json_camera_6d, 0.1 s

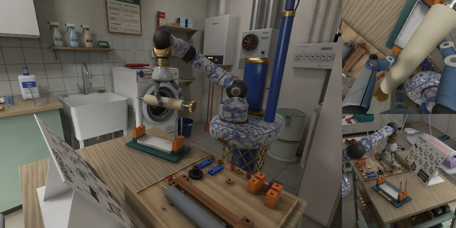R -36 -53 786, -1 95 30, 54 -24 80, 100, tips 0 -11 148, 71 43 145, -67 43 144. Base. Camera 444, 1 -95 -30
{"arm": {"position": [-0.036, -0.053, 0.786], "rotation": [-0.839, -0.172, 0.517, 0.544, -0.244, 0.803], "gripper": 0.100, "thumb": [0.000, -0.011, 0.148], "index": [0.071, 0.043, 0.145], "middle": [-0.067, 0.043, 0.144]}, "base": [0.000, 0.000, 0.000]}

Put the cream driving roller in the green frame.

{"arm": {"position": [-0.036, -0.054, 0.786], "rotation": [-0.839, -0.171, 0.517, 0.544, -0.246, 0.802], "gripper": 0.086, "thumb": [0.000, 0.004, 0.140], "index": [0.072, 0.037, 0.145], "middle": [-0.060, 0.032, 0.148]}, "base": [-0.003, -0.034, -0.002]}
